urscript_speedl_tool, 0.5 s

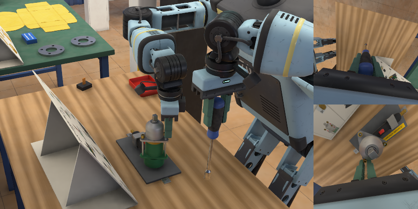R 47 704 1018, 0 100 0, -1 0 100, 9. L 142 516 802, -1 100 0, -90 -1 -44, 29. Base. Camera 849, 1 51 86, 100 -2 0

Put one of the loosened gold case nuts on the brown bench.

speedl(in_tool([-0.108, 0.110, 0.078, 0.01, 0.01, -0.56]), a=5) # right
rq_move(255) # right
speedl(in_tool([0.000, 0.000, 0.000, 0.00, 0.00, 0.00]), a=5) # left
rq_move(255) # left
set_base([0.000, 0.000, 0.000])
